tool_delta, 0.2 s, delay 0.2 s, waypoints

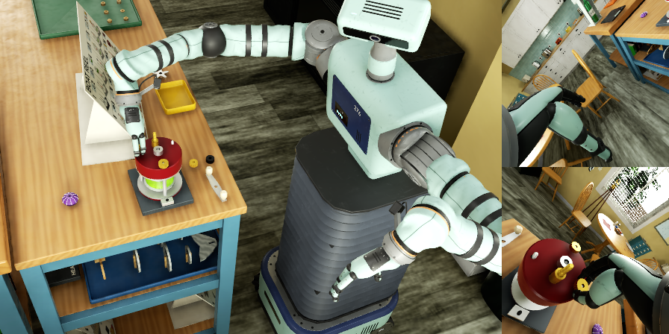R -207 1035 1022, 0 100 1, 22 1 -98, 16, tips 13 26 104, 20 54 105, 5 55 104. L 277 940 584, 0 100 0, 92 0 39, 81, tips 13 10 103, 18 -89 104, 3 -90 105. Base. Camera 1188, 6 73 68, 100 -8 0

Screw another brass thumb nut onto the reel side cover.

R502500500500500607485t502523491i498489497m500489496 L501500499500500500500 B500500500
